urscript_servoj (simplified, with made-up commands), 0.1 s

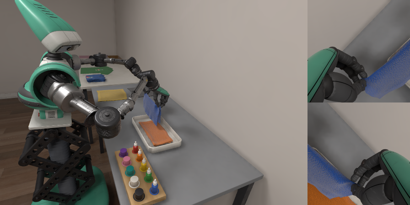R joints 65 56 -47 109 58 -80 33, 548 -219 1004, -1 0 -100, 98 18 -1, 1, tips 16 42 123, 24 59 125, 6 57 125, -10 43 56, -22 42 51. L joints 94 28 -82 98 58 -76 58, 552 -4 1006, -1 0 -100, -97 24 1, 0, tips 18 -45 122, 25 -59 125, 7 -55 124, -10 -43 56, -22 -42 51. Torso joints 255. Base. Camera 116 -1014 1446, 40 81 -43, 90 -42 5
right: servoj([1.1294, 0.9695, -0.8236, 1.9029, 1.0116, -1.3882, 0.5723])
right: rq_move(252)
right: set_thumb([0.016, 0.042, 0.123])
right: set_index([0.024, 0.059, 0.125])
right: set_middle([0.006, 0.057, 0.125])
right: set_ring([-0.010, 0.043, 0.056])
right: set_little([-0.022, 0.042, 0.051])
left: servoj([1.6383, 0.4850, -1.4391, 1.7072, 1.0122, -1.3252, 1.0102])
left: rq_move(255)
left: set_thumb([0.018, -0.045, 0.122])
left: set_index([0.025, -0.059, 0.125])
left: set_middle([0.007, -0.055, 0.124])
left: set_ring([-0.010, -0.043, 0.056])
left: set_little([-0.022, -0.042, 0.051])
set_torso([0.255])
set_base([0.000, 0.000, 0.0000])

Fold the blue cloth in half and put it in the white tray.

right: servoj([1.1219, 1.0096, -0.7982, 1.8198, 1.0598, -1.3376, 0.4664])
right: rq_move(255)
right: set_thumb([0.018, 0.064, 0.112])
right: set_index([0.021, 0.045, 0.120])
right: set_middle([0.005, 0.045, 0.119])
right: set_ring([-0.011, 0.044, 0.055])
right: set_little([-0.021, 0.041, 0.052])
left: servoj([1.6467, 0.3536, -1.4487, 1.5662, 0.9992, -1.3101, 1.0066])
left: set_thumb([0.019, -0.064, 0.112])
left: set_index([0.022, -0.044, 0.119])
left: set_middle([0.006, -0.044, 0.119])
left: set_ring([-0.011, -0.043, 0.056])
left: set_little([-0.021, -0.042, 0.051])
set_base([0.000, 0.000, 0.0001])
